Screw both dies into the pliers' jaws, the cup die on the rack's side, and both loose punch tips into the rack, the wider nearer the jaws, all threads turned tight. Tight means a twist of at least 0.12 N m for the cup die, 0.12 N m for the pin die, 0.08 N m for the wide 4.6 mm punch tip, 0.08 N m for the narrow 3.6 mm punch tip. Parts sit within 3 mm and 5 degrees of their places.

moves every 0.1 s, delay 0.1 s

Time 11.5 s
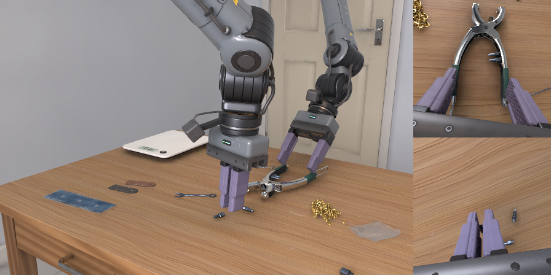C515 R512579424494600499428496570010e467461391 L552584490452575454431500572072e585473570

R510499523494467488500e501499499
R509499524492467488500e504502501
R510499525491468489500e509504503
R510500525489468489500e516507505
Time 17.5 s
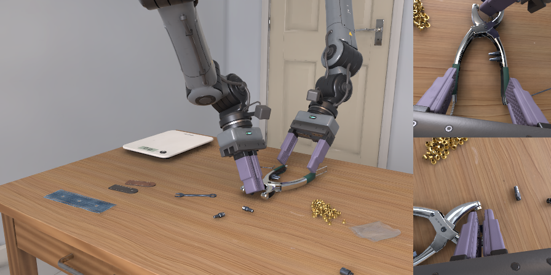C515 R526588461525586454430483430010e486484423 L552584490451573453430500571072e589470566

R498500501499500500508
hold
R498500501
hold
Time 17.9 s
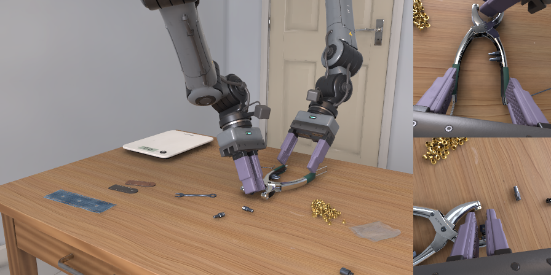C515 R526588461525585454430482431020e487484424 L552584490451573453430500572072e589470567

hold
R499499501
R500494501
R500489502
R499491500500501504500
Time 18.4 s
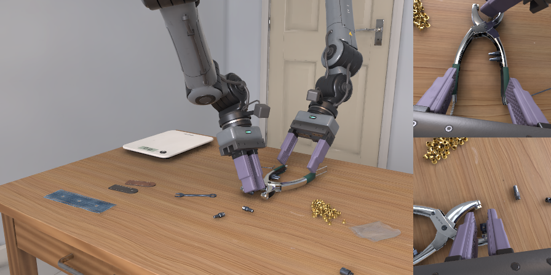C515 R526587462525585453430482431018e487484424 L552584490451573453430500572072e589470567

R497496498500501507500
R497500497500501508500
R498500497500501507500
R498500498500501505500
